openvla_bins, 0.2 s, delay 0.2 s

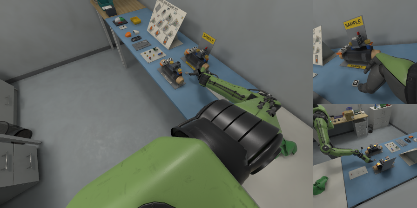R 284 -248 815, -45 -18 87, 78 -55 29, 22, tips 15 21 124, 15 72 125, 6 44 75, -10 40 66. Base. Camera 648, 0 -48 -88

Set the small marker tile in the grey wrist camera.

121 125 141 130 126 129 58 128 128 128 128 128 128 128 128 128 128 128 128 128 128 128
